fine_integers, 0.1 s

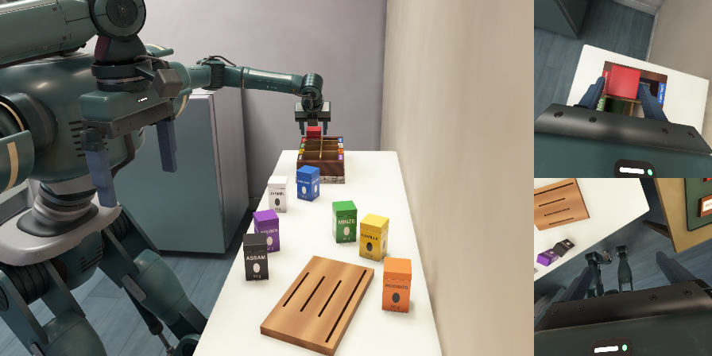R 366 -199 331, 0 0 -100, 0 -100 0, 110. L 237 751 106, -19 54 -82, 95 33 -1, 61. Base. Camera 775 -619 557, -43 82 -39, 89 45 -5
36612,-19857,33133,31416,-2,-4,11000,23657,75100,10648,-15111,-21157,-4719,6140,0,0,0

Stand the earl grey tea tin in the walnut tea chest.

36606,-19873,33136,31418,-3,0,11000,23782,74648,12958,-14967,-21448,-4685,6740,-2,17,1
